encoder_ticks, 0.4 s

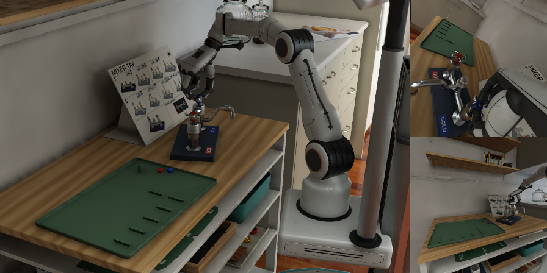R joints 48 28 69 2 107 -134, 545 -340 144, 0 0 -100, 65 76 0, 9, tips 24 43 156, 25 85 157, 9 62 96, -14 58 85, -31 57 77. Torso joints 296. Base. Camera 106 1601 857, 19 -90 -40, -98 -21 1
2590,2371,2832,2076,3268,523,9,24,43,156,25,85,157,9,62,96,-14,58,85,-31,57,77,296,0,0,2048

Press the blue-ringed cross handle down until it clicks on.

2589,2365,2811,2063,3293,532,16,24,38,156,25,91,157,9,62,96,-14,58,86,-30,57,77,296,0,0,2048
